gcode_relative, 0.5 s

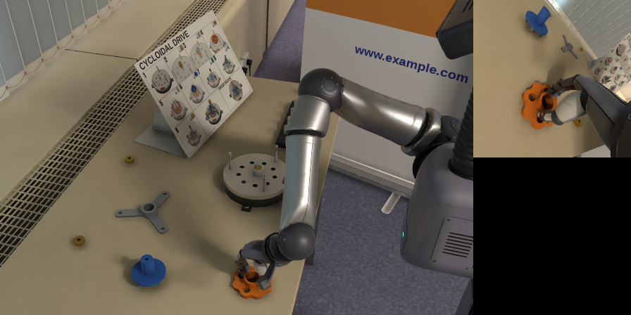R 406 72 23, 0 0 -100, 87 -50 0, 32, tips 13 17 104, 20 62 105, 5 62 105, -8 34 53. Base. Camera 228 773 903, 23 -76 -61, -96 -29 0

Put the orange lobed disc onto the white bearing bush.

G91 G1 X2.5 Y-8.6 Z28.5 A-0.3 B-0.1 C-1.8 S17.7
M100 (thumb) -0.1 -3.4 0.6
M100 (index) 0.8 1.0 0.2
M100 (ring) 0.0 0.0 -2.2
